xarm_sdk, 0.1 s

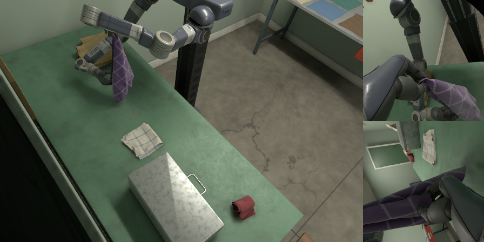R 461 -21 967, -65 60 47, 27 76 -59, 0, tips 16 43 122, 21 55 124, 4 58 124, -12 55 122, -28 57 109. L 451 10 1238, -11 -8 -99, 82 56 -14, 0, tips 12 -48 121, 20 -55 125, 4 -56 125, -13 -50 122, -27 -53 109. Base. Camera 946 981 2041, -44 -40 -80, -76 64 10
right.set_servo_cartesian([461.4, -21.1, 966.6, -51.5, -41.1, 19.7])
right.set_gripper_position(0)
right.move_thumb(15.6, 42.7, 122.1)
right.move_index(20.7, 55.4, 124.3)
right.move_middle(4.1, 57.9, 124.1)
right.move_ring(-12.5, 54.7, 121.7)
right.move_little(-28.0, 56.7, 109.5)
left.set_servo_cartesian([450.6, 10.5, 1238.2, -172.2, -0.1, 124.4])
left.set_gripper_position(0)
left.move_thumb(12.2, -47.8, 121.4)
left.move_index(19.6, -54.7, 125.2)
left.move_middle(3.9, -56.5, 125.1)
left.move_ring(-12.6, -50.0, 121.8)
left.move_little(-27.1, -52.8, 109.2)
base.move(0.0, 0.0, 0.0)

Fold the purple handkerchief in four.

right.set_servo_cartesian([461.3, -21.1, 966.6, -51.5, -41.1, 19.7])
right.move_thumb(16.1, 45.4, 121.2)
right.move_index(20.8, 54.0, 123.9)
right.move_middle(4.1, 58.1, 124.8)
right.move_ring(-12.5, 54.0, 121.7)
right.move_little(-27.1, 56.2, 109.5)
left.set_servo_cartesian([450.7, 10.5, 1238.2, -172.2, -0.1, 124.4])
left.move_thumb(18.0, -67.8, 111.3)
left.move_index(19.5, -38.9, 118.2)
left.move_middle(4.2, -49.5, 121.8)
left.move_little(-27.0, -52.7, 109.3)
base.move(0.0, -0.2, 0.0)
